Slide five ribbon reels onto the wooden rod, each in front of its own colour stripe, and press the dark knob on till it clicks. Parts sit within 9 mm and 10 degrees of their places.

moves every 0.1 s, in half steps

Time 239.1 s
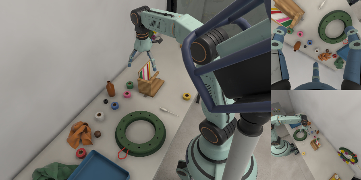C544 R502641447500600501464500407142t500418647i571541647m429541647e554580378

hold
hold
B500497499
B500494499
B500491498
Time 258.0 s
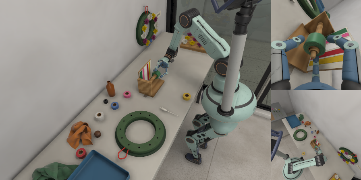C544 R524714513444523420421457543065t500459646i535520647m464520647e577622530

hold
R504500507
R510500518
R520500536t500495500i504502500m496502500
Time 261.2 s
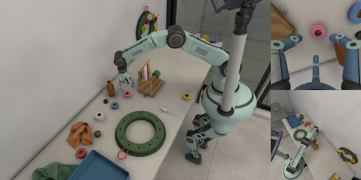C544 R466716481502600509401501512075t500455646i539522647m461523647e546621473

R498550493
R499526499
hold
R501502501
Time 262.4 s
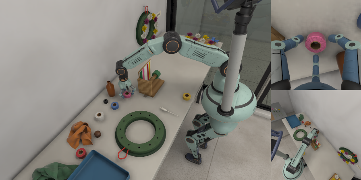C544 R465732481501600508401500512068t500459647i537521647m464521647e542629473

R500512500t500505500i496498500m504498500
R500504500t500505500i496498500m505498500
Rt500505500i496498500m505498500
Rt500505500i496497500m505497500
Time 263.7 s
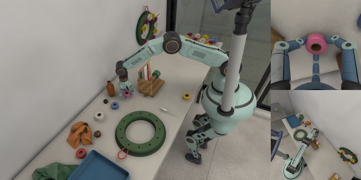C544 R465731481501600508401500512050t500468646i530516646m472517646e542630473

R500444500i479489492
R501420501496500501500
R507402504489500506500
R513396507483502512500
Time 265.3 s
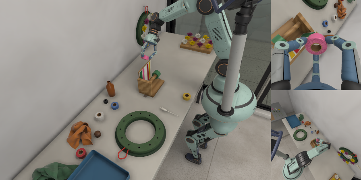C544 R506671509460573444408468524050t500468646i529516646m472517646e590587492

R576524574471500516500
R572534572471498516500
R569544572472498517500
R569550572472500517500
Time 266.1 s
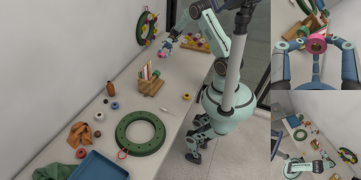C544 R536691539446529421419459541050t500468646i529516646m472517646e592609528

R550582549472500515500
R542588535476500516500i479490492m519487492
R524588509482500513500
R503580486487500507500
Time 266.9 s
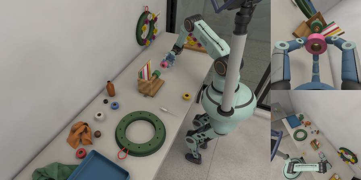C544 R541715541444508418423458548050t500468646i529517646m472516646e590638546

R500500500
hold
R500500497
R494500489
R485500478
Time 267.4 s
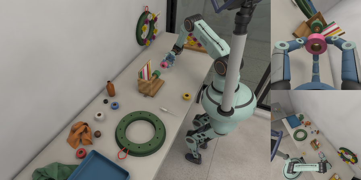C544 R541715540444508418423458548050t500468646i529517646m472516646e590637546

R474502458499498501500
R464502440497496500500i480488492m519488492
R459500436
R461500440500498500500
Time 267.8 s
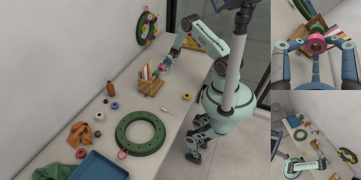C544 R534715528445507417422458547050t500468646i529516646m472516646e583635541

R471500452
R478500462
R480500469
R481500471
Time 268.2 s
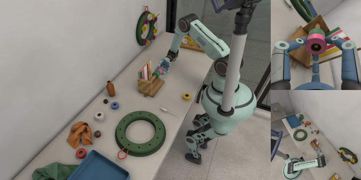C544 R528715519446507416422458547050t500468646i529516646m472516646e578633537

R484500473
R485500478
R493500487
hold
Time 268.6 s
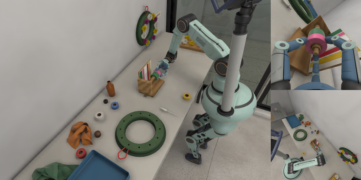C544 R525715514446507416422458547050t500468646i529516646m472516646e576632535

hold
Rt500512496i485491495m515491495
Rt500504499i495497499m505497499
Rt500499500i501501500m499500500
Rt500497500i503502500m497501500
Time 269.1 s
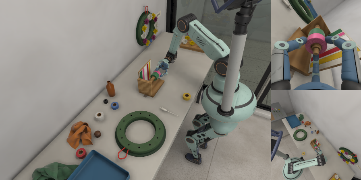C544 R525715514446507416422458547052t500467646i530517647m471517647e576632535

Rt500495500i504502500m496502500
Rt500492500i506504500m494504500
Rt500494500i504502500m495503500
Rt500497500i502502500m497502500
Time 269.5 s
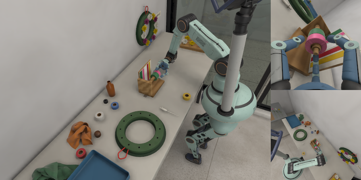C544 R525715514446507416422458547065t500460646i535520647m466520647e576632535

R501500501
R506500511
R513498524t500495500i504502500m496503500
R518490545
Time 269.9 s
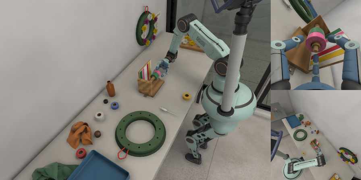C544 R526715517446507416422458547067t500458646i536521647m464521647e577632536

R518478565506498500500t500496500m496502500
R500456569516494498500
R479438565524490498500
R467434554530488498500
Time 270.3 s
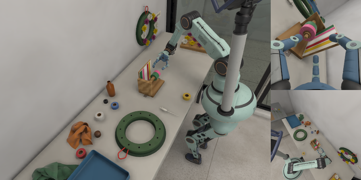C544 R527708529448514416421455541075t500455646i539522646m461522647e582627537

R463436545531486497500
R460438539532486495500
R455438532534488497500
R447442521534488497500
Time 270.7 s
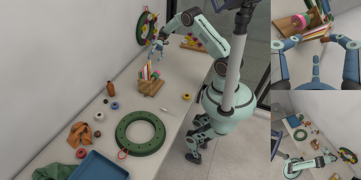C544 R518693540459539418416450518075t500455646i539522646m461522647e581619531

R439446508534486497500
R433454494532486498500
R432462481532488498500
R432472467534488497500
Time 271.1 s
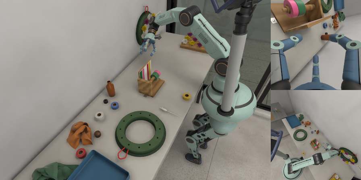C544 R506684540468558425414450498075t500455646i539522646m461522647e575615523

R434482456532486495500
R435490449532486495500
R438496449532488498500
R441500443532488498500
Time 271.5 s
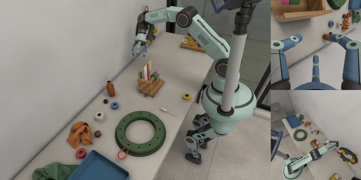C544 R490681530478578442414457475075t500455646i539522646m461522647e568612512

R444502440534486497500
R444506437534486497500
R447510437534486497500
R451512436534486497500
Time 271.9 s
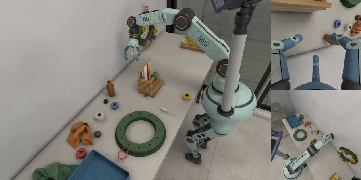C544 R478683517486591462416468456075t500455646i539522646m461522647e562610500

R452514434534486497500
R452514434532486498500
R452516434532488498500
R452518434534488497500
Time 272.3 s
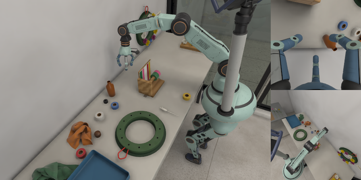C544 R467686503491598485421483441075t500455646i539522646m461522647e555612488

R453520430532486495500
R453522430527488498500
R458522434520492500500
R468516452511496500500
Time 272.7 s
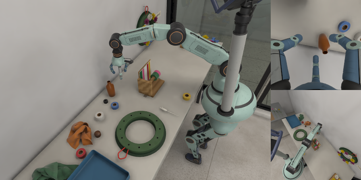C544 R457691488494600505426499432075t500455646i539522646m461522647e547620477

R481510471
R493504487
R497500497500500500500
hold
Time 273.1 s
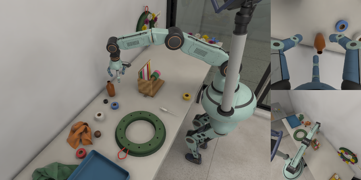C544 R454692484494600507427500432075t500455646i539522646m461522647e544624474

R500502500
hold
B500503500
B500507500
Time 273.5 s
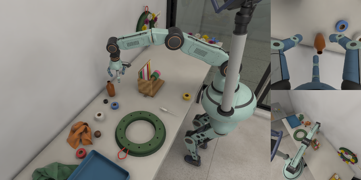C544 R454692484494600506427500432075t500455646i539522646m461522647e544624474

B500512500
B500516500
B500520500
B500524500
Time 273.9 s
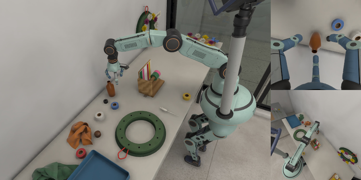C544 R451692479494600506427500432075t500455646i539522646m461522647e541624468

B501527500
B501530500
B500533500
B500535501
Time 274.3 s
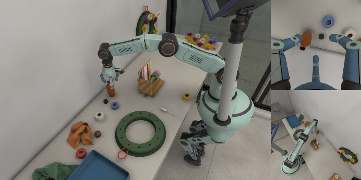C544 R443692467494600506427500432075t500455646i539522646m461522647e533624457

B500536501
B501537500
B501536500
B500536500
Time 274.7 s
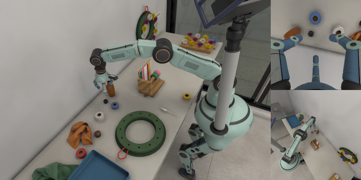C544 R434692454494600507427500432075t500455646i539522646m461522647e525624443

B500535500
B500534500
B501531500
B501527500
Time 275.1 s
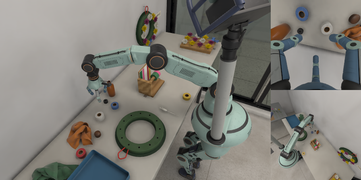C544 R426692441494600507427500432075t500455646i539522646m461522647e517624431

B500524500
B500521500
B500517501
B500512501
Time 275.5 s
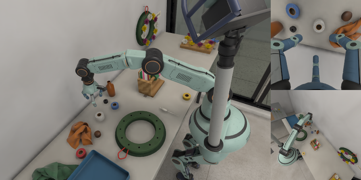C544 R421692432494600507427500432075t500455646i539522646m461522647e512624423

B500507500
hold
hold
hold
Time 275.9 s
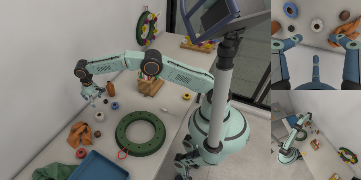C544 R421692431494600507427500432075t500455646i539522646m461522647e511624421

hold
hold
R500512500
R500528500
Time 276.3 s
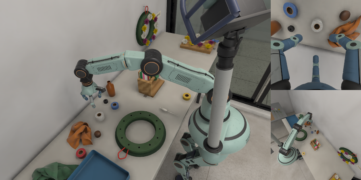C544 R420693431494600506427500432075t500455646i539522646m461522647e511624421

R500554500
R499574499
R500584497
R501580499
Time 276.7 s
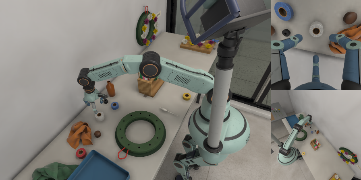C544 R420708431494600506427500432075t500455646i539522646m461522647e509628421

R500560500
R500536500
R500516500
R500504500
